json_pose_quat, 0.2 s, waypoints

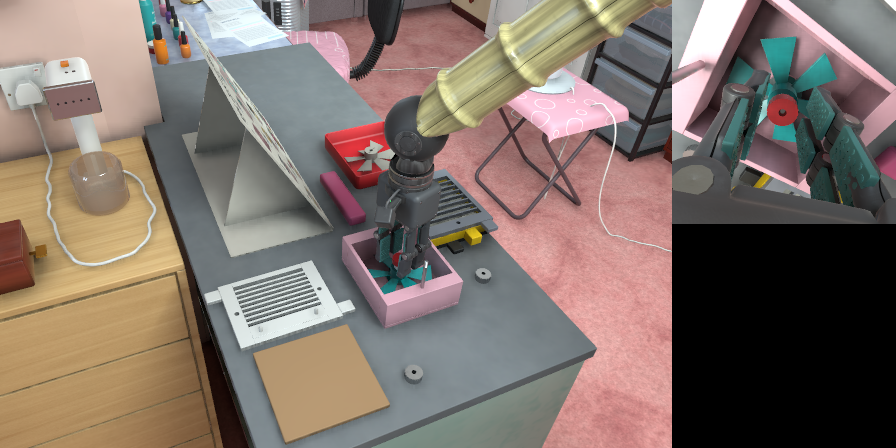R 722 -163 65, 0 1 -100, 100 -8 0, 35. Base. Camera 331 394 705, 52 -55 -65, -71 -70 2
{"arm": {"position": [0.722, -0.163, 0.065], "rotation": [0.002, -0.736, -0.676, -0.002], "gripper": 0.035}, "base": [0.000, 0.000, 0.000]}

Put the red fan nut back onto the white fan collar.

{"arm": {"rotation": [0.001, -0.739, -0.674, -0.002]}, "base": [-0.001, 0.000, 0.000]}
